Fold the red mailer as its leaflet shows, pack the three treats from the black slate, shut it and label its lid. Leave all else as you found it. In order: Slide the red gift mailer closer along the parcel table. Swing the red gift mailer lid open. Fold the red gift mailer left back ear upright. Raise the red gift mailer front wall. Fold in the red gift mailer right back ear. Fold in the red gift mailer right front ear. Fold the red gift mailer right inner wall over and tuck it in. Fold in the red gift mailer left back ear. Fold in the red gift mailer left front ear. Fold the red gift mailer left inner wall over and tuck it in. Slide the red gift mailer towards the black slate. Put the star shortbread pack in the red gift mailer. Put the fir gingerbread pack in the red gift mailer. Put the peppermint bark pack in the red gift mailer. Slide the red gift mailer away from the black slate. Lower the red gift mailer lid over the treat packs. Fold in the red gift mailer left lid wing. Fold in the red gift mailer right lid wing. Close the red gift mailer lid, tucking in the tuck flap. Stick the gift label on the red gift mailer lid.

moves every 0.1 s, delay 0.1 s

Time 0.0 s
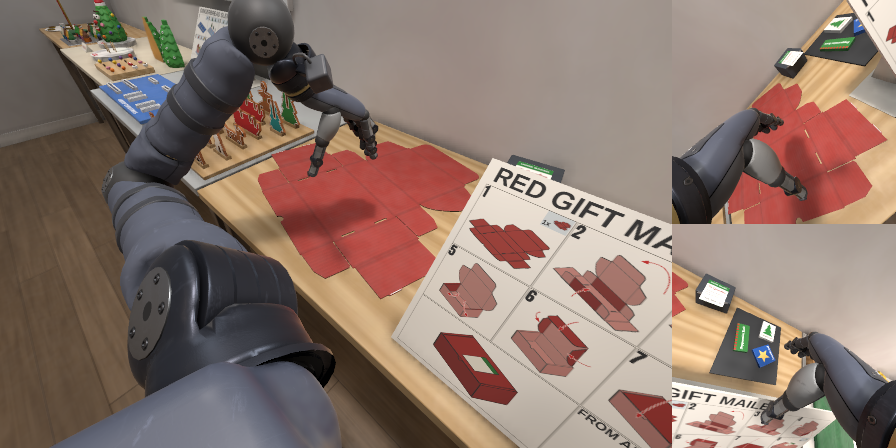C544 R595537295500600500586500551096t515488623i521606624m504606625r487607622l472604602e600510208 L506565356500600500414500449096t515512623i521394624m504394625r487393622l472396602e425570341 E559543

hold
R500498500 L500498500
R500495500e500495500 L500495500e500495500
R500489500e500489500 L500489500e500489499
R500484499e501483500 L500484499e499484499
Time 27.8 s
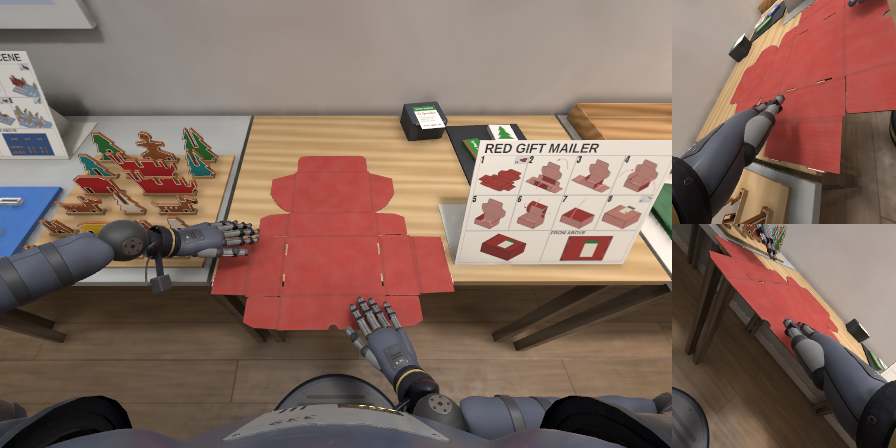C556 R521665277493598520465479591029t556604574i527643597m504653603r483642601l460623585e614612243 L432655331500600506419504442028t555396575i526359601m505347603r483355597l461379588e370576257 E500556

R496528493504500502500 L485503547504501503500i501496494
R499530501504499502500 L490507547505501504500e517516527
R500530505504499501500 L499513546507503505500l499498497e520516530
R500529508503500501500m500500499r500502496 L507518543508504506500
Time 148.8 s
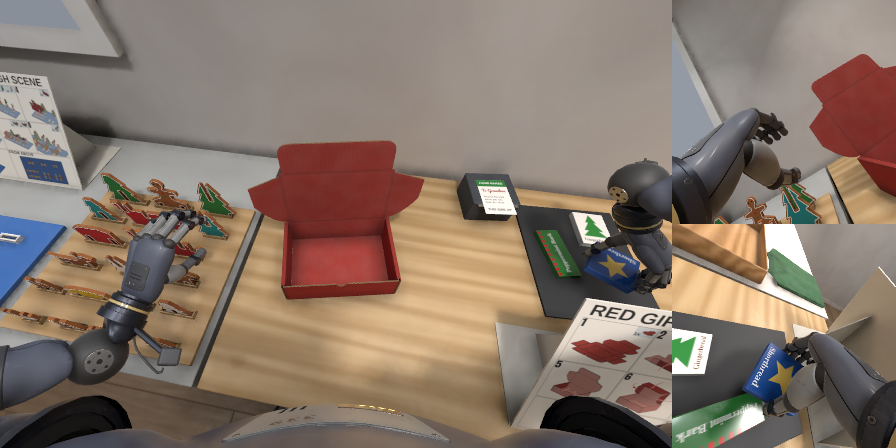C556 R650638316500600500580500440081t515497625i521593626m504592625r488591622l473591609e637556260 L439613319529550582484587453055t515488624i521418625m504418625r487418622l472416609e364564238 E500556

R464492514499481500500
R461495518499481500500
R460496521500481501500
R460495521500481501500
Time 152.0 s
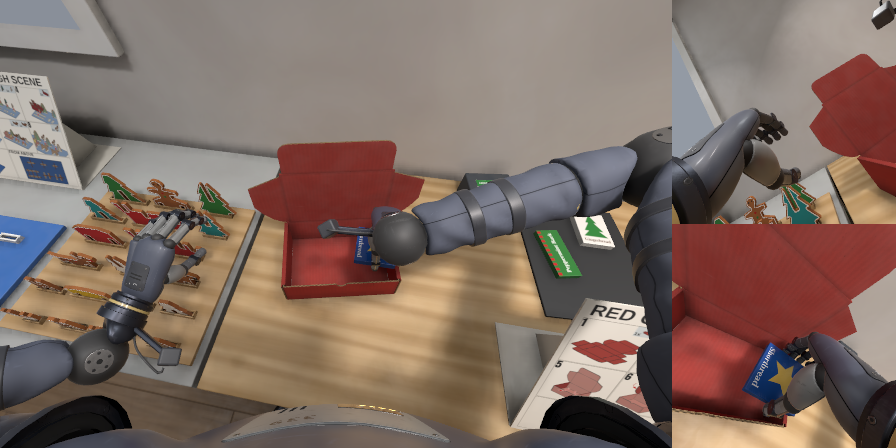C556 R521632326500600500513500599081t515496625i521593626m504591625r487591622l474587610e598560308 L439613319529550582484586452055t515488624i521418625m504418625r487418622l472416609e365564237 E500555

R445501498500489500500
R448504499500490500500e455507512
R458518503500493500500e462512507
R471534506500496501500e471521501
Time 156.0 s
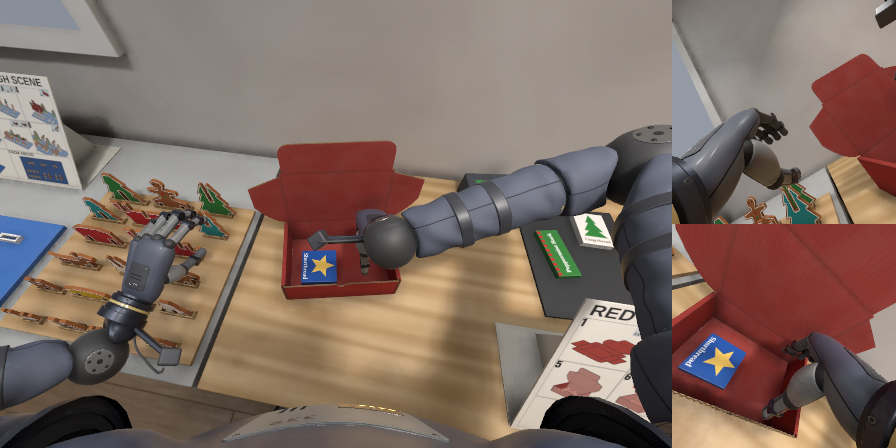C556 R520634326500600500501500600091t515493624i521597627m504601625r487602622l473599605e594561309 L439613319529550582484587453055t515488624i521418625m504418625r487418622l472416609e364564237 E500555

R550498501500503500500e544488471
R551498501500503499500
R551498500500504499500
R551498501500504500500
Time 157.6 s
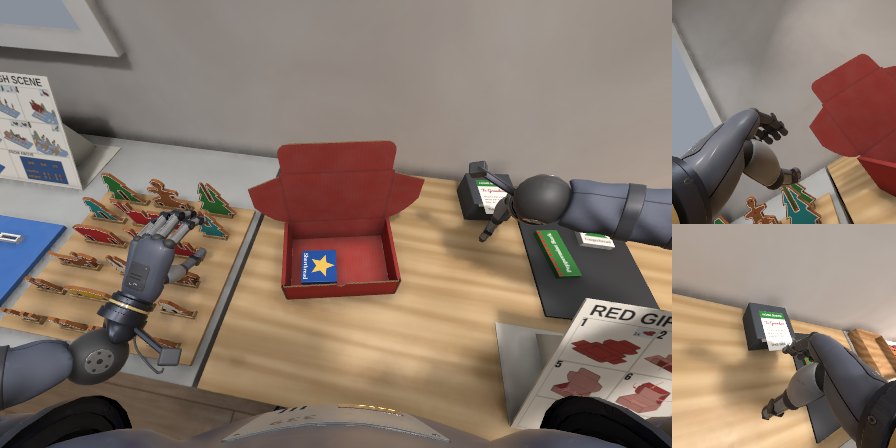C556 R594631340496600505570500571091t515493624i521597627m504601625r487602622l472600605e634553270 L439613319529550582484587453055t515488624i521418625m504418625r487418622l472416609e365564237 E500556

R548504509501518500500e503499493
R552506507501518500500e504500491
R554507506500517500500
R554507506500517500500
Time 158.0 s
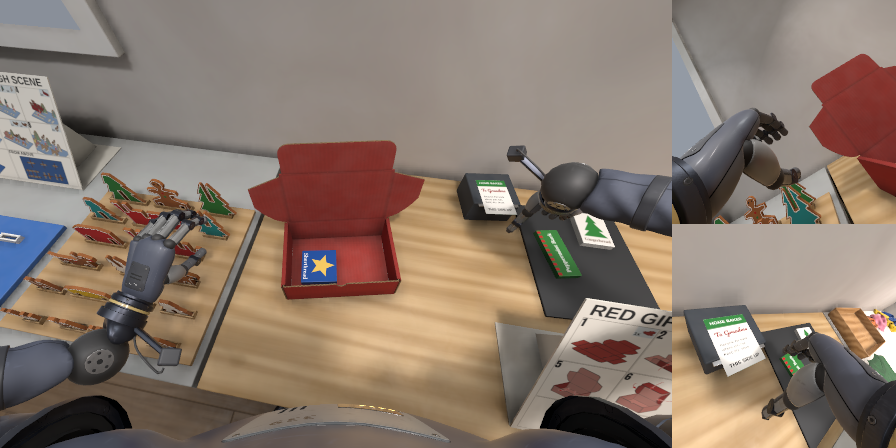C556 R615633344496600506587500550091t515493624i521597627m504601625r487602622l472600605e635552266 L439613319529550582484586452055t515488624i521418625m504418625r487418622l472416609e364564237 E500556

R554507505500517499500
R554507506500518499500
R554508506500518499500e497501507
R554507506500517500500e495501512
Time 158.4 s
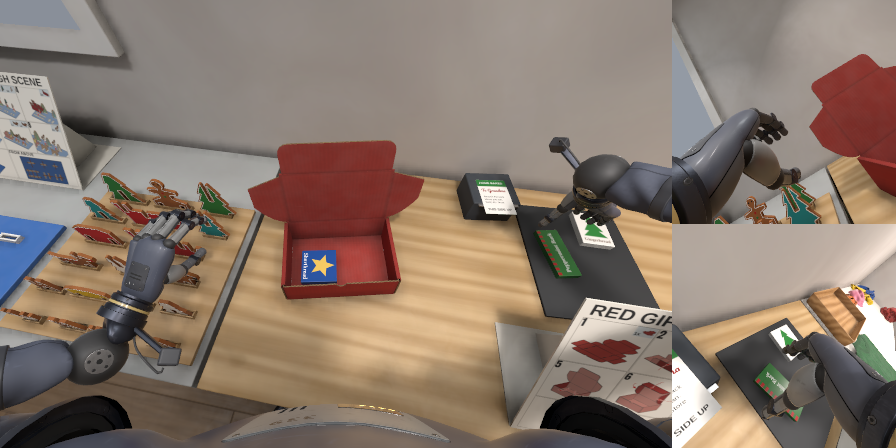C556 R639637346498600507597500526091t515493624i521597627m504601625r487602622l472600605e636554266 L439613319529550582484587453055t515488624i521418625m504418625r487418622l472416609e364564238 E500556

R553510506500517500500
R550516507500518499500
R545522507500518499500
R540527508500517499500
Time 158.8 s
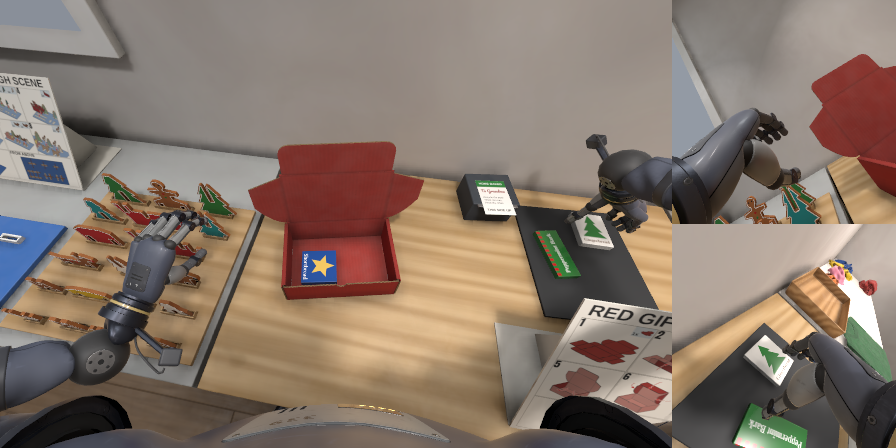C556 R661643349499600507600501500091t515493624i521597627m504601625r487602622l472600605e632557272 L439614319529550582484587453055t515488624i521418625m504418625r487418622l472416609e364564238 E500556

R533526507500515499500
R518515504501509499500
hold
hold
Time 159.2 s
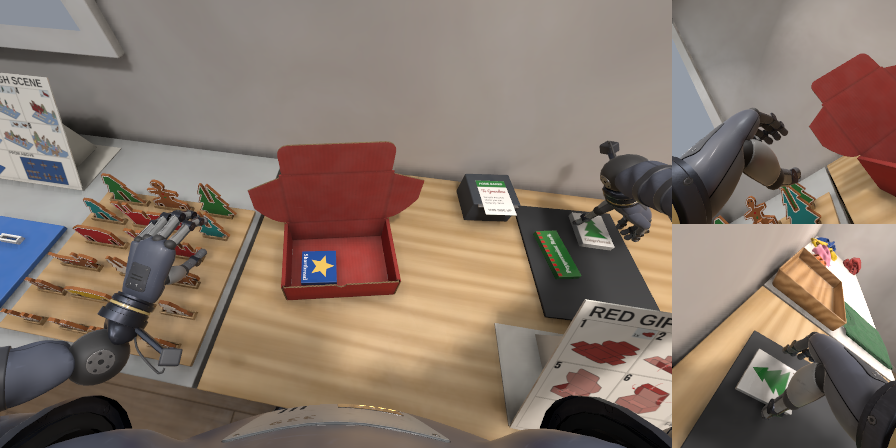C556 R672652351501600507598500482092t515493624i521597627m504601625r487602622l472600605e624566283 L439614319529550582484586452055t515488624i521418625m504418625r487418622l472416609e364564237 E500555

hold
hold
R500501501
R499501502
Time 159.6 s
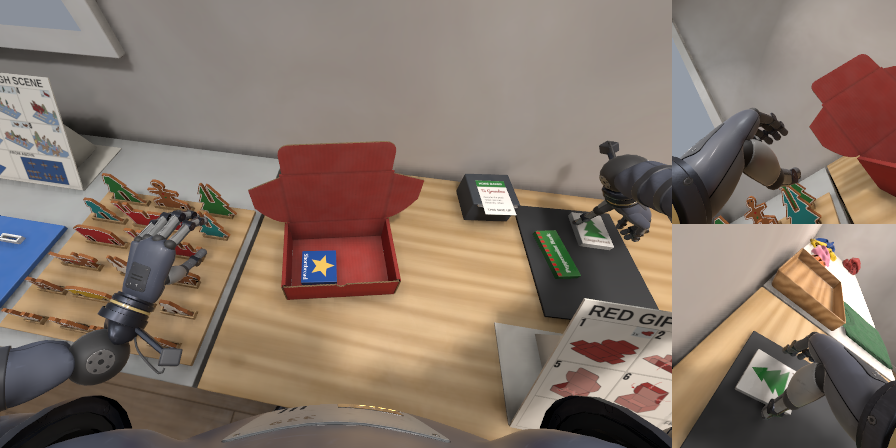C556 R672651351501600507598500482092t515493624i521597627m504601625r487602622l472600605e624566283 L439614319529550582484586453055t515488624i521418625m504418625r487418622l472416609e365564237 E500556

hold
hold
hold
R500512498500499500500t500501500i500505499m500498500r500499500l500498501
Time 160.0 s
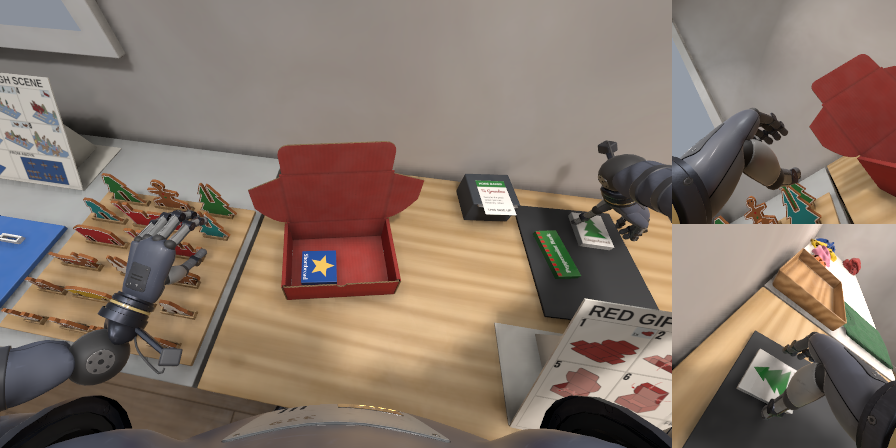C556 R672652352501600507598500482092t515493624i521597627m504601625r487602622l472600605e624566284 L439614319529550582484587453055t515488624i521418625m504418625r487418622l472416609e365564237 E500556

R499522496t500504500i500502499m500495500r500495500l500495502
R499518497500499500500t500504500
Rt500504500i500497499m500495500r500495500l500495502
Rt500504500i500497500m500495500r500495500l499494502
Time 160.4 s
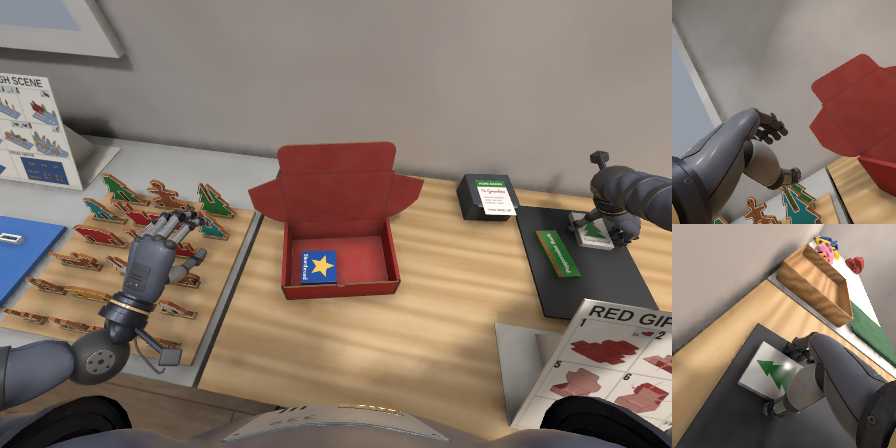C556 R672658350501600507599500484086t515497625i521599626m503597625r487597622l473592608e622570284 L439614319529550582484586452055t515488624i521418625m504418625r487418622l472416609e364564237 E500556

Rt500504500i500496500m500495500r500495500l499494501
Rt500503500i500496500m500495500r500495500l499497500
Rt500504500m500495500r500495500l499501499
Rt500499500i500497500m500495500r500495500l499502498
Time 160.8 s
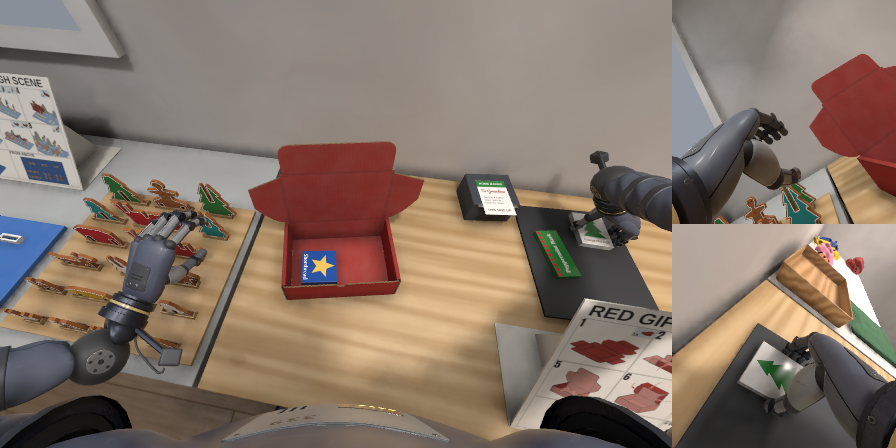C556 R671658351501600507599500484076t515501625i521593626m504590625r487591622l473583611e622570284 L439614319529550582484586453055t515488624i521418625m504418625r487418622l472416609e365564237 E500556

Ri500496500m500495500r500495500
Rm501500500r500495500
Ri500497500r500495500l500497500
Rt499500500i500496500m500502500r501500500l500494500
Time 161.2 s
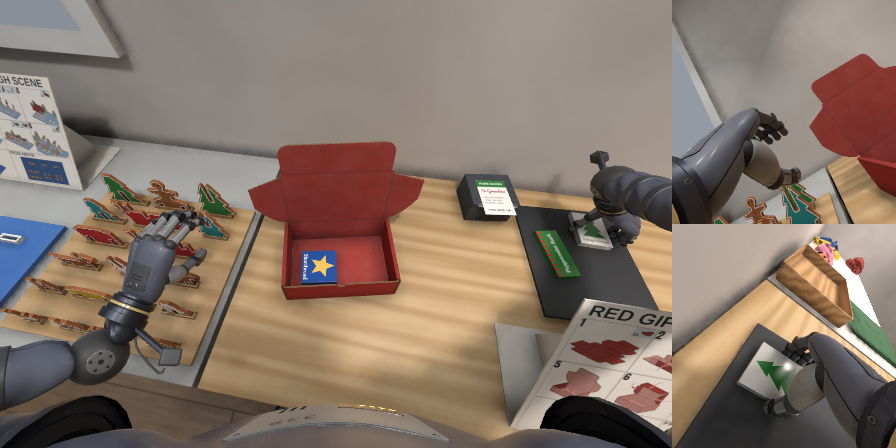C556 R671658351501600507599500484075t516499625i521589626m504588625r487585622l472585609e622570284 L439614319529550582484586453055t515488624i521418625m504418625r487418622l472416609e365564237 E500556

Rr500501500
Ri500496500l500495500
Rt500502500i501500500m500499500l500505500
Rt500507501i500498500m500498500r500499500
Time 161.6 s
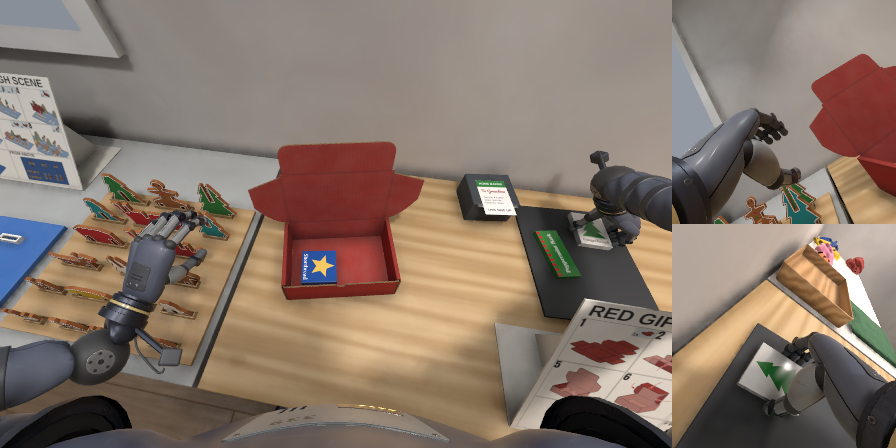C556 R671658351501600507599500484075t515498624i521586626m504589625r487586622l472578609e622570284 L439614319529550582484586453055t515488624i521418625m504418625r487418622l472416609e365564237 E500556

Rt501512501i500496500m500497500
Rt501512501i500494500m500497500r500498500l500502500
Ri500493500m500497500l500500501
Rl500499500
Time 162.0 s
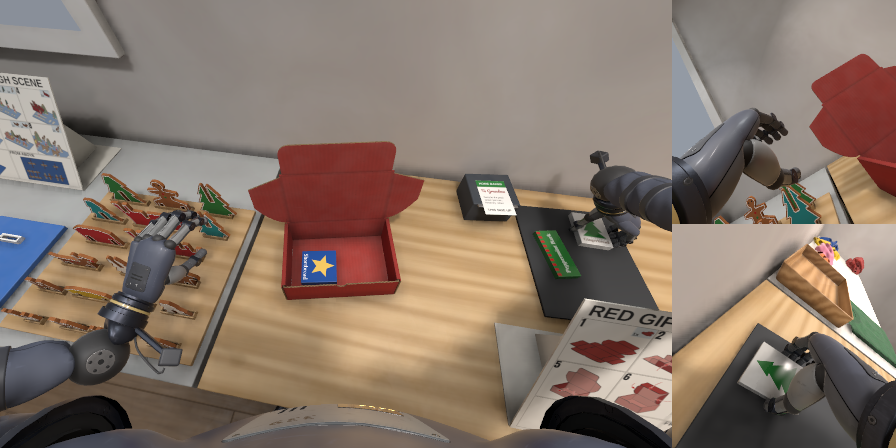C556 R671658351501600507599500484071t516501625i521586626m504587625r487586622l472585609e622570284 L439614319529550582484586453055t515488624i521418625m504418625r487418622l472416609e365564237 E500556

hold
hold
hold
R500500499
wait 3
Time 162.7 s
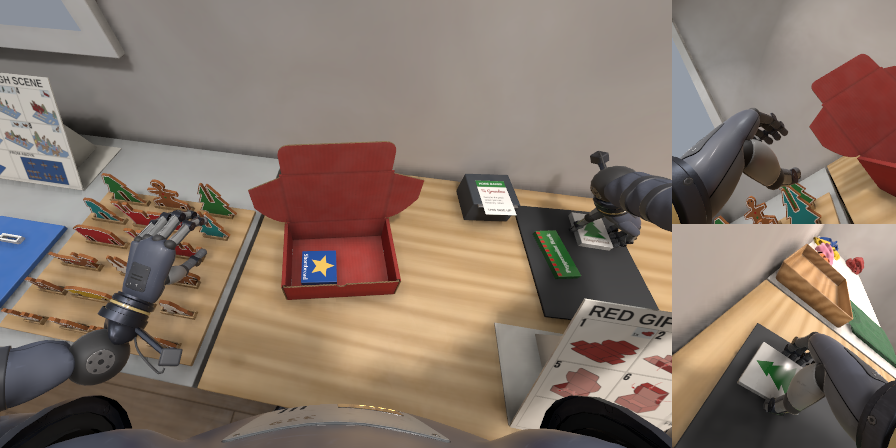C556 R672658350501600507599500484070t516501625i521586626m504586625r487586622l473584609e623570284 L439614319529550582484586453055t515488624i521418625m504418625r487418622l472416609e365564237 E500556

R498486499500499500500e508487496
R494472499500497500500e515475488
R483466496500492500500
R471468493500486500500
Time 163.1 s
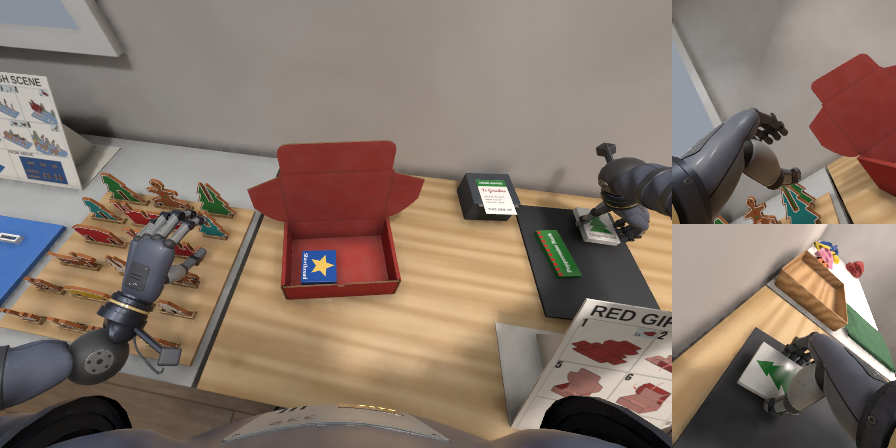C556 R670650350501600508599500487070t516501625i521586626m504586625r487586622l473584609e626564282 L439613319529550582484586452055t515488624i521418625m504418625r487418622l472416609e364564237 E500556

R464471492500482500500
R460475493500481501500t499511501r501498500
R455480494499482501500
R451485495499482500500
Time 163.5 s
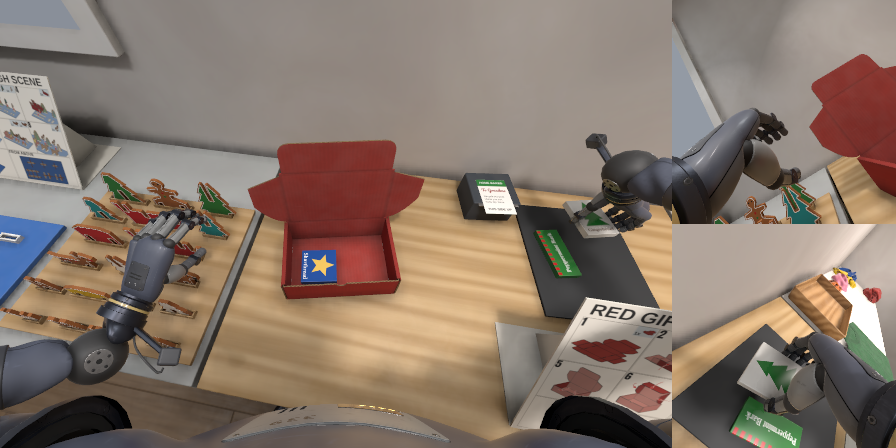C556 R654638347499600508599500513070t516501625i521586626m504587625r488586622l473584609e634555269 L439613319529550582484587453055t515488624i521418625m504418625r487418622l472416609e364564238 E500556

R447490495500483500500e504495491
R445493495500484501500e502495495
R444495495500484501500e501496499
R445495495500483501500
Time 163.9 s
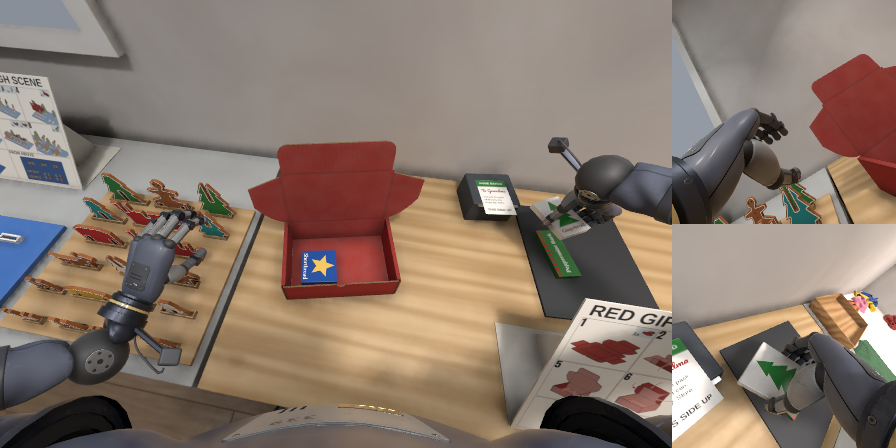C556 R631634345498600507593499537070t515501625i521586626m504587625r488586622l473584609e636553264 L439614319529550582484587453055t515488624i521418625m504418625r487418622l472416609e364564237 E500555

R445494496500483501500
R445495495499484500500
R446496494499484500500
R448496493500483501500e495498512
